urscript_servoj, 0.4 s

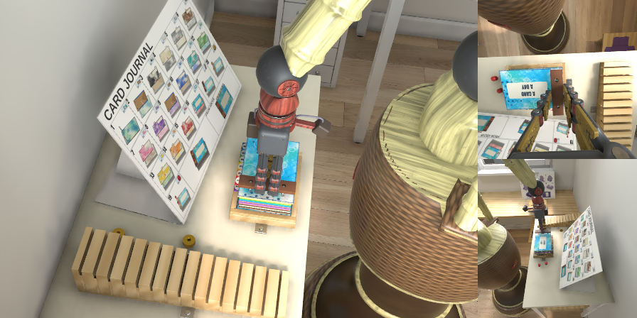R joints -38 -8 43 114 0 30 20, 332 231 914, 0 0 -100, -30 95 0, 25. Torso joints 220. Camera 99 953 1876, 24 -59 -77, -90 -43 5
servoj([-0.6546, -0.1362, 0.7571, 1.9960, -0.0049, 0.5235, 0.3521])
rq_move(207)
set_torso([0.220])

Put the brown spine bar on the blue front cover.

servoj([-0.6542, -0.1318, 0.7621, 1.9948, -0.0054, 0.5147, 0.3517])
rq_move(255)
